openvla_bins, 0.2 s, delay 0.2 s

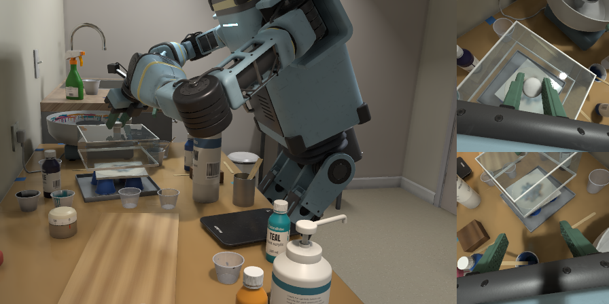R -285 -128 1410, -9 86 -50, -100 -7 6, 84. L -312 -80 1210, -51 60 61, 67 -17 72, 28. Base. Camera 1117, 5 -97 -25

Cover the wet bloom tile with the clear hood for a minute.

128 128 128 128 128 128 194 127 128 128 128 128 128 59 128 128 128
